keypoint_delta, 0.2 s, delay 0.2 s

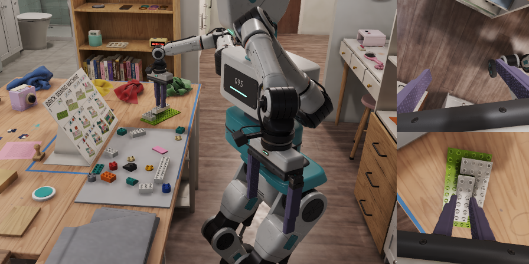R -179 793 1859, 0 100 0, -78 0 62, 24. L 163 574 748, 0 100 0, -45 0 89, 128. Base. Camera 861, 0 45 89, 100 -1 0

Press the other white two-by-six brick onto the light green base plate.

R500505500482500516519500486 L500500500
